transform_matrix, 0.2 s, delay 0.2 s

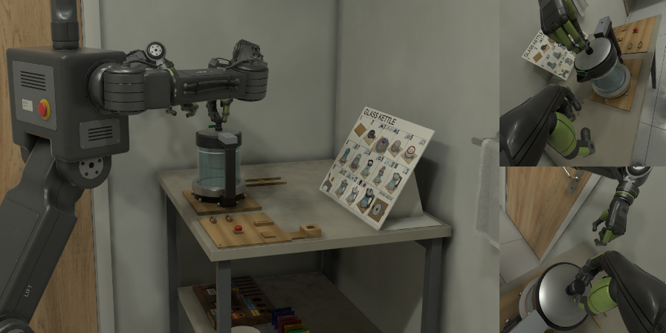R 543 49 250, -1 1 -100, 7 100 0, 20, tips 12 29 124, 24 66 126, 6 63 124, -10 40 59, -21 40 54. L 555 249 221, -1 2 -100, -37 93 2, 20, tips 17 -23 106, 17 -72 107, 6 -44 74, -10 -40 66, -21 -39 60. Base. Camera -842 -1546 623, 67 71 -24, 73 -69 0
right matrix: -0.998 0.067 -0.005 0.543 0.067 0.998 0.005 0.049 0.006 0.005 -1.000 0.250; gripper: 0.020; thumb: 0.012 0.029 0.124; index: 0.024 0.066 0.126; middle: 0.006 0.063 0.124; ring: -0.010 0.040 0.059; little: -0.021 0.040 0.054
left matrix: -0.928 -0.372 -0.010 0.555 -0.372 0.928 0.017 0.249 0.003 0.019 -1.000 0.221; gripper: 0.020; thumb: 0.017 -0.023 0.106; index: 0.017 -0.072 0.107; middle: 0.006 -0.044 0.074; ring: -0.010 -0.040 0.066; little: -0.021 -0.039 0.060
base: 0.000 0.000 0.000

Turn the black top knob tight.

right matrix: -0.727 0.686 -0.011 0.540 0.686 0.728 0.008 0.050 0.013 -0.002 -1.000 0.244; gripper: 0.006; thumb: 0.020 0.056 0.114; index: 0.021 0.049 0.120; middle: 0.006 0.053 0.120; ring: -0.010 0.041 0.058; little: -0.021 0.041 0.051
left matrix: -0.928 -0.372 -0.011 0.556 -0.372 0.928 0.016 0.249 0.004 0.019 -1.000 0.220; thumb: 0.017 -0.022 0.106; index: 0.017 -0.072 0.108
